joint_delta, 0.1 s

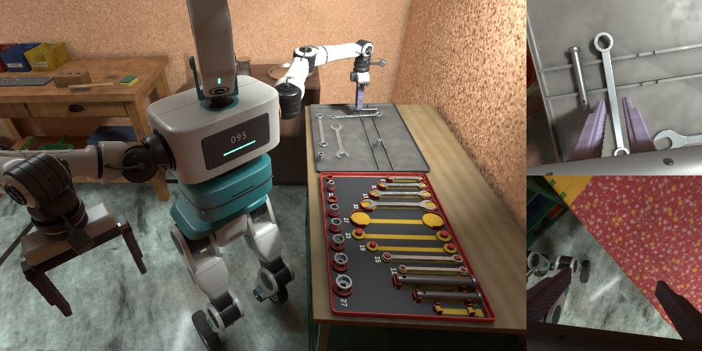R joints 19 112 5 116 -59 102 -153, 299 -411 258, 0 0 -100, 0 -100 0, 128. L joints 84 131 -93 53 -81 84 -30, -90 794 70, 4 3 -100, 76 -65 1, 26. Torso joints 342. Base. Camera 773 -359 787, -64 44 -63, 60 80 -5

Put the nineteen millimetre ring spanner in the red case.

L504499493501496492500500 B500500500
